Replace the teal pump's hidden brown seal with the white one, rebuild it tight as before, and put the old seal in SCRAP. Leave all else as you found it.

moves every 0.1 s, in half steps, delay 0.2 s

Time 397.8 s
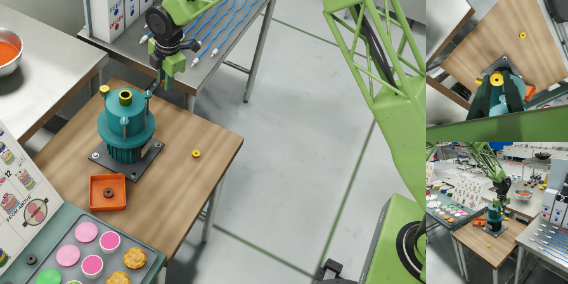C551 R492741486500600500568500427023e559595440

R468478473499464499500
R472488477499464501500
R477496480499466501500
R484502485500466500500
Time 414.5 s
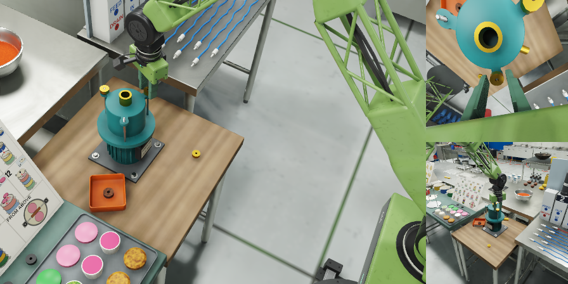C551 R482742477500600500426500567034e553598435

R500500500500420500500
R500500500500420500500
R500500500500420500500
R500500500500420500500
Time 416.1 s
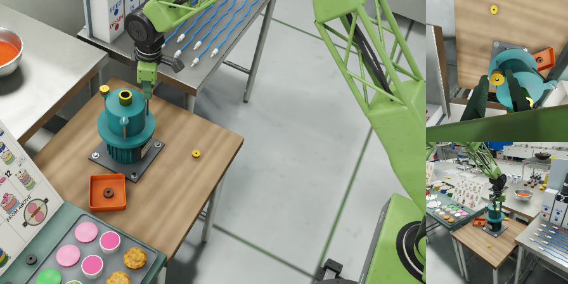C551 R482742478500600500515500401034e553598435

R500500500500420500500
R500500500500420500500
R500500500500420500500
R500500500500420500500
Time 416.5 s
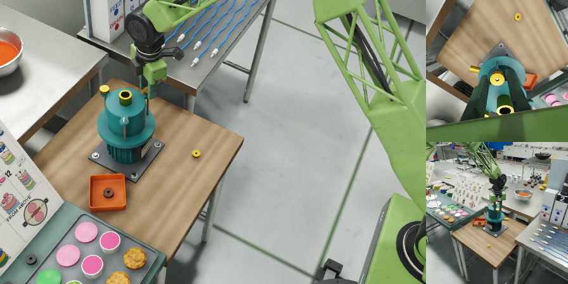C551 R482742478500600500568500427034e553598435

R500500500500420500500
R500500500500420500500
R500500500500422500500
R500500500500422500500
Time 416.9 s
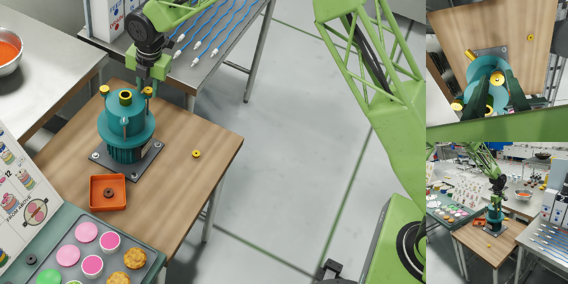C551 R482742478500600500598500480034e553598435

R500500500500420500500
R500500500500420500500
R500500500500432500500
R500500500500464500500
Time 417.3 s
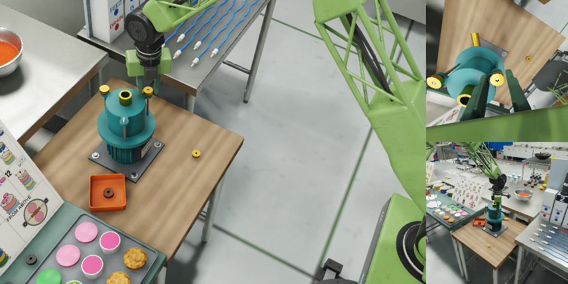C551 R482742478500600500592500539034e553598435

hold
hold
R500500500500500500466
hold
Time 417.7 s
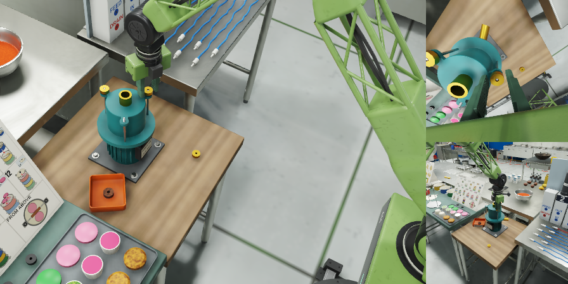C551 R482742478500600500580500560034e553598435

hold
hold
hold
hold
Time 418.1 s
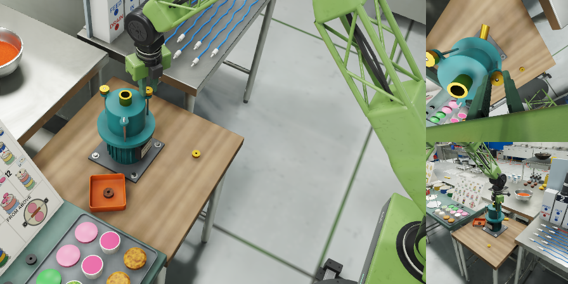C551 R482742478500600500580500560024e553598435

R500500500500514500500
R500500500500544500500
R500500500500568500500
R500500500500578500500
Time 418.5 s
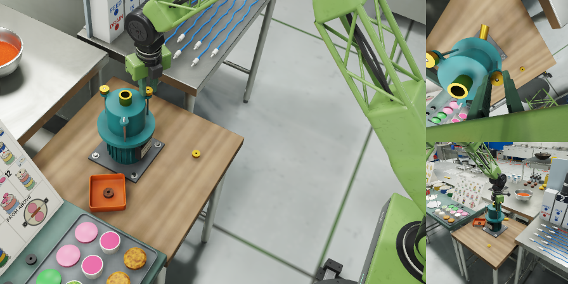C551 R482742478500600500585500553023e553598435

R500500500500580500500
R500500500500578500500
R500500500500578500500
R500500500500578500500
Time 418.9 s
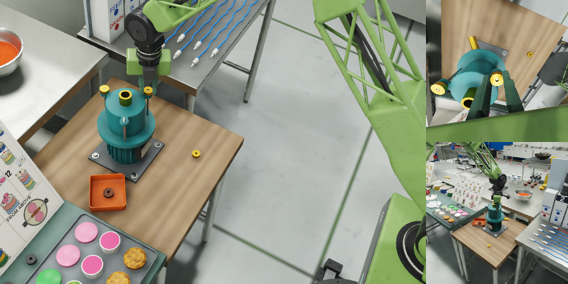C551 R482742478500600500600500497023e553598435

R500500500500578500500
R500500500500580500500
R500500500500580500500
R500500500500578500500
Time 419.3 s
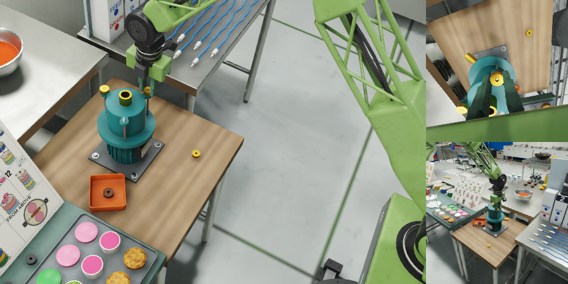C551 R482742478500600500581500441023e553598435

R500500500500578500500
R500500500500580500500
R500500500500580500500
R500500500500578500500
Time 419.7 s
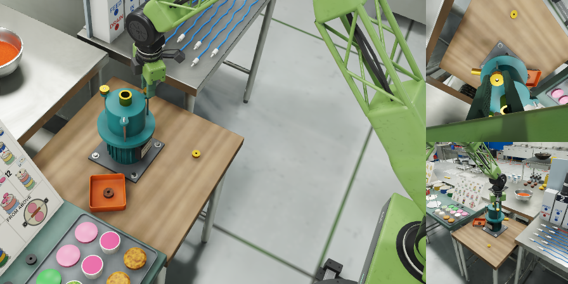C551 R482742477500600500532500405023e553598435

R500500500500578500500
R500500500500578500500
R500500500500578500500
R500500500499580499500
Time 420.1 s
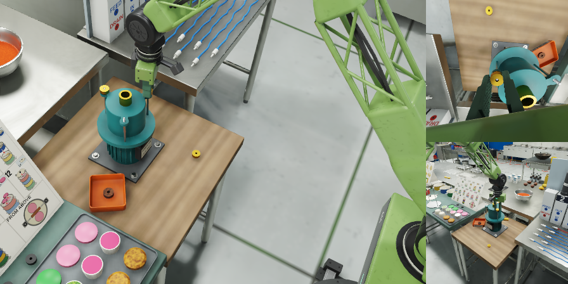C551 R482742477500600500473500404023e553598435

R499500501499580499500
R499500501500578500500
R499500501500578500500
R499500501500580500500
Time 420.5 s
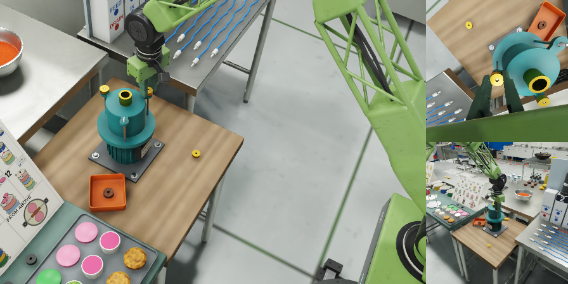C551 R482742477500600500423500436023e553598435

R499500501500580500500
R499500501500578500500
R500500503500578500500
R501498501500578500500
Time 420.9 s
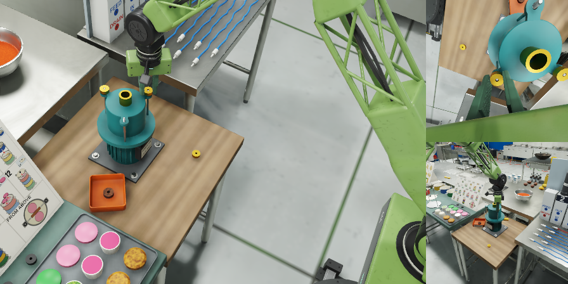C551 R482742477500600500400500491023e553598435

R501498501501578499500
R500498500501580499500
R501498501500580500500
R501498501500578500500
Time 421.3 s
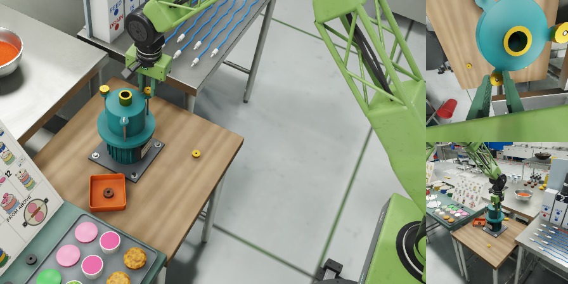C551 R482742477500600500413500549023e553598435

R501498501500578500500
R501498501500580500500
R501498501500580500500
R501498501500578500500
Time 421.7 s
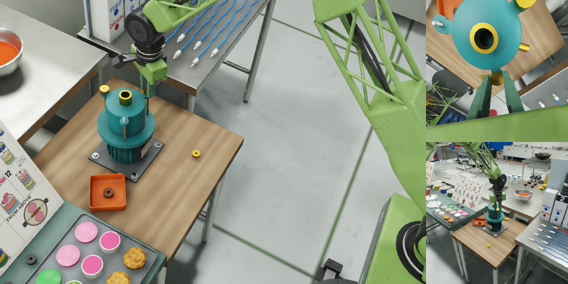C551 R482742477499600500456500590023e553598435

R501498501499574499500
R501498501499548499500
R500498500500518500500
hold
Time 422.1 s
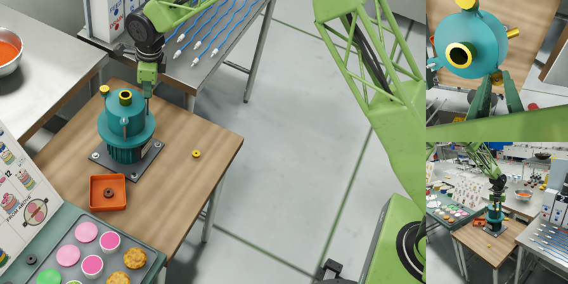C551 R482742477500600500511500599023e553598435

hold
R501498501500500500511
hold
hold
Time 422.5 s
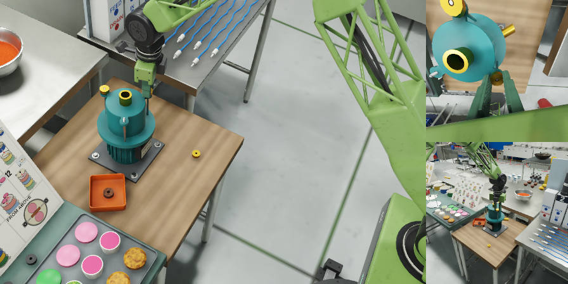C551 R482742478500600500515500599025e553598435

hold
R500502500500498500500
R500502500500486500500
R500502500500470500500
R500500500500448500500
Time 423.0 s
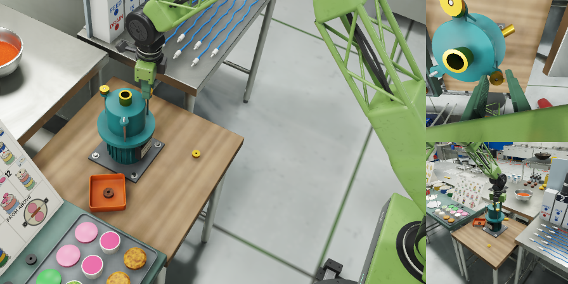C551 R482742478500600500513500599034e553598435

R500500500500430500500
R500500500500422500500
R500500500500420500500
R500500500500420500500
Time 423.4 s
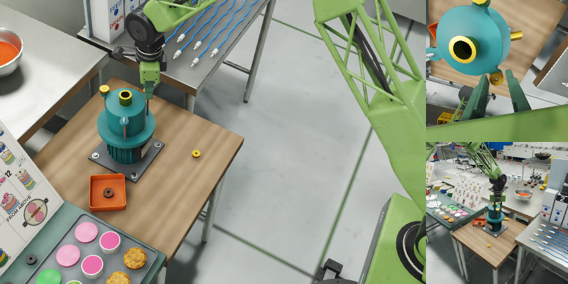C551 R482742478500600500470500595034e553598435

R499500499500420500500
R499500499500422500500
R500500500500422500500
R501500501500420500500
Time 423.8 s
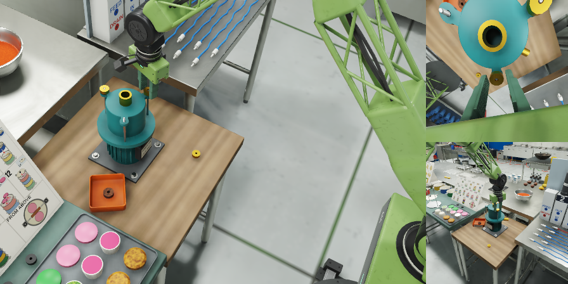C551 R482742477500600500421500561034e553598435

R500500500500420500500
R501500499500420500500
R500500500500420500500
R500500500500420500500
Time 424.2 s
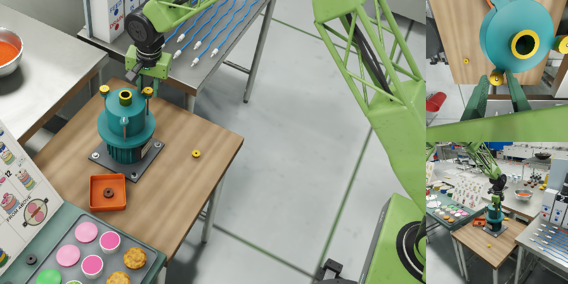C551 R482742478500600500400500504034e553598435

R500500500500420500500
R500500500500420500500
R500500500500422500500
R500500500500422500500
